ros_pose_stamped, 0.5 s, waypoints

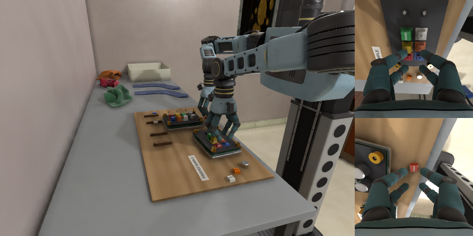R 306 -194 41, -2 7 -100, -97 -26 0, 23, tips 19 -20 131, 19 20 131, -19 19 131, -19 -19 131. L 379 67 74, 0 7 -100, -100 -8 0, 23, tips 19 19 131, 19 -20 131, -19 -19 131, -19 19 131. Base. Camera 693 629 403, -25 -89 -39, -96 27 0
right_pose: {position: {x: 0.3059, y: -0.1944, z: 0.0406}, orientation: {x: -0.792, y: 0.609, z: 0.027, w: 0.021}}
right_gripper: {position: 0.0231}
right_thumb: {thumb_x: 0.0186, thumb_y: -0.0197, thumb_z: 0.1309}
right_index: {index_x: 0.0186, index_y: 0.0196, index_z: 0.1310}
right_middle: {middle_x: -0.0186, middle_y: 0.0193, middle_z: 0.1315}
right_ring: {ring_x: -0.0186, ring_y: -0.0192, ring_z: 0.1309}
left_pose: {position: {x: 0.3788, y: 0.0670, z: 0.0739}, orientation: {x: -0.734, y: 0.679, z: 0.026, w: 0.025}}
left_gripper: {position: 0.0231}
left_thumb: {thumb_x: 0.0188, thumb_y: 0.0194, thumb_z: 0.1308}
left_index: {index_x: 0.0186, index_y: -0.0199, index_z: 0.1312}
left_middle: {middle_x: -0.0186, middle_y: -0.0194, middle_z: 0.1312}
left_ring: {ring_x: -0.0186, ring_y: 0.0194, ring_z: 0.1312}
base: {forward: 0.0000, left: 0.0000, turn_left: 0.000}

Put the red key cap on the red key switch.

right_pose: {position: {x: 0.3059, y: -0.1943, z: 0.0401}, orientation: {x: -0.792, y: 0.609, z: 0.026, w: 0.021}}
right_thumb: {thumb_x: 0.0186, thumb_y: -0.0187, thumb_z: 0.1309}
right_index: {index_x: 0.0186, index_y: 0.0196, index_z: 0.1314}
right_middle: {middle_x: -0.0186, middle_y: 0.0192, middle_z: 0.1315}
right_ring: {ring_x: -0.0186, ring_y: -0.0186, ring_z: 0.1309}
left_pose: {position: {x: 0.3725, y: 0.0671, z: 0.0576}, orientation: {x: -0.734, y: 0.679, z: 0.027, w: 0.024}}
left_thumb: {thumb_x: 0.0188, thumb_y: 0.0193, thumb_z: 0.1308}
left_index: {index_x: 0.0186, index_y: -0.0203, index_z: 0.1312}
left_middle: {middle_x: -0.0186, middle_y: -0.0191, middle_z: 0.1312}
left_ring: {ring_x: -0.0186, ring_y: 0.0195, ring_z: 0.1311}
base: {forward: -0.0004, left: -0.0001, turn_left: 0.000}
